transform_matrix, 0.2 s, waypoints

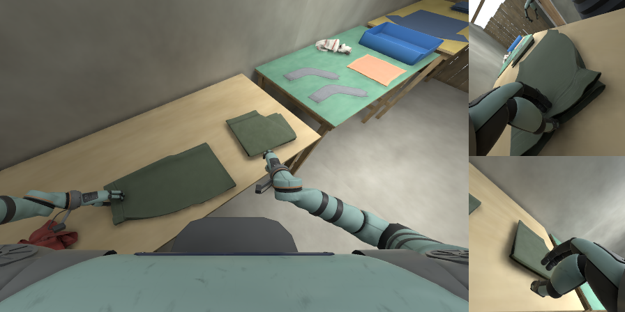R 390 -129 103, 37 3 -93, 93 7 37, 30, tips 12 18 105, 18 61 105, 4 60 105. L 255 486 15, 5 -6 -100, -54 84 -7, 23, tips 12 -29 105, 17 -64 105, 3 -65 105. Base. Head 0 56. Camera 81 0 656, 52 0 -85, 0 -100 0
right matrix: -0.072 0.925 0.373 0.390 0.997 0.066 0.028 -0.129 0.002 0.374 -0.927 0.103; gripper: 0.030; thumb: 0.012 0.018 0.105; index: 0.018 0.061 0.105; middle: 0.004 0.060 0.105
left matrix: -0.841 -0.539 0.045 0.255 -0.541 0.839 -0.059 0.486 -0.006 -0.074 -0.997 0.015; gripper: 0.023; thumb: 0.012 -0.029 0.105; index: 0.017 -0.064 0.105; middle: 0.003 -0.065 0.105
base: 0.000 0.000 0.000
head: 0.000 0.978

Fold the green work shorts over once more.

right matrix: -0.071 0.923 0.378 0.390 0.997 0.066 0.027 -0.128 0.000 0.379 -0.926 0.103; thumb: 0.012 0.017 0.104; index: 0.018 0.062 0.105; middle: 0.003 0.061 0.105
left matrix: -0.841 -0.539 0.046 0.254 -0.541 0.839 -0.058 0.487 -0.007 -0.073 -0.997 0.012; gripper: 0.011; thumb: 0.013 -0.039 0.103; index: 0.018 -0.059 0.104; middle: 0.003 -0.063 0.105
head: 0.002 0.979
